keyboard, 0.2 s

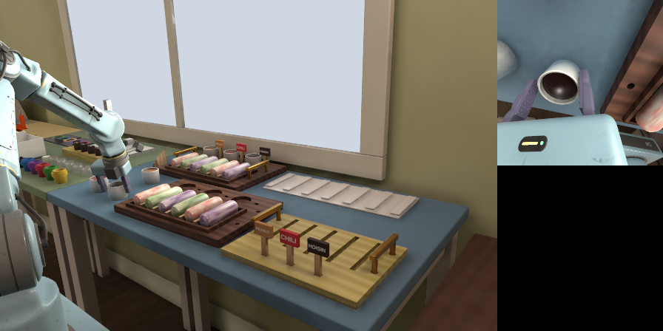R -371 384 1101, 7 96 26, 97 -1 -25, 66. Base. Camera 415, -1 29 96, 100 5 0

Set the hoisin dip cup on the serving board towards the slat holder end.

> x14
